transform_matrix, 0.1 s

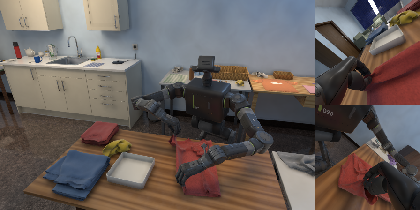R 406 -44 133, -7 16 -98, -43 89 18, 0, tips 16 46 122, 22 58 126, 4 54 124, -12 51 121, -28 53 109. L 668 159 58, 23 -23 -95, -66 68 -33, 0, tips 15 -42 123, 20 -57 125, 4 -56 125, -13 -51 122, -27 -53 109. Base. Camera 1368 534 843, -73 -54 -42, -59 81 -2
right matrix: -0.900 -0.428 -0.075 0.406 -0.435 0.886 0.159 -0.044 -0.002 0.175 -0.984 0.133; gripper: 0.000; thumb: 0.016 0.046 0.122; index: 0.022 0.058 0.126; middle: 0.004 0.054 0.124; ring: -0.012 0.051 0.121; little: -0.028 0.053 0.109
left matrix: -0.718 -0.658 0.226 0.668 -0.696 0.679 -0.235 0.159 0.001 -0.326 -0.945 0.058; gripper: 0.000; thumb: 0.015 -0.042 0.123; index: 0.020 -0.057 0.125; middle: 0.004 -0.056 0.125; ring: -0.013 -0.051 0.122; little: -0.027 -0.053 0.109
base: 0.000 0.000 0.000

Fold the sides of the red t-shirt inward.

right matrix: -0.896 -0.442 -0.035 0.392 -0.443 0.893 0.084 -0.017 -0.006 0.090 -0.996 0.137; thumb: 0.017 0.059 0.116; index: 0.020 0.045 0.122; middle: 0.004 0.051 0.122; little: -0.028 0.052 0.109
left matrix: -0.718 -0.654 0.238 0.666 -0.696 0.675 -0.245 0.163 -0.001 -0.342 -0.940 0.057; thumb: 0.017 -0.057 0.116; index: 0.020 -0.046 0.121; middle: 0.005 -0.050 0.122
